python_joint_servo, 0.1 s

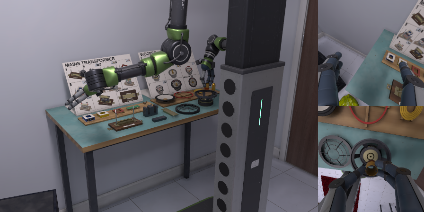R joints 8 -10 97 37 -101 70, 369 -192 125, 0 0 -100, 25 -97 0, 19, tips 0 -19 145, 12 17 147, -12 18 146. L joints 78 -3 85 64 -98 19, 347 559 191, 74 27 -61, 41 -90 10, 126, tips 0 75 145, 12 -74 147, -12 -74 147. Torso joints 841. Base. Camera -976 1011 659, 78 -51 -35, -55 -84 -1
right.servo_j([0.133, -0.183, 1.691, 0.653, -1.766, 1.228])
right.gripper.move(0.019)
right.move_thumb(0.000, -0.019, 0.145)
right.move_index(0.012, 0.017, 0.147)
right.move_middle(-0.012, 0.018, 0.146)
left.servo_j([1.368, -0.060, 1.491, 1.125, -1.713, 0.325])
left.gripper.move(0.126)
left.move_thumb(0.000, 0.075, 0.145)
left.move_index(0.012, -0.074, 0.147)
left.move_middle(-0.012, -0.074, 0.147)
torso.move(0.841)
base.move(0.000, 0.000, 0.000)

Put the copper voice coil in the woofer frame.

right.servo_j([0.129, -0.182, 1.683, 0.653, -1.757, 1.226])
right.gripper.move(0.004)
right.move_thumb(0.000, -0.011, 0.143)
right.move_index(0.012, 0.012, 0.144)
right.move_middle(-0.012, 0.009, 0.143)
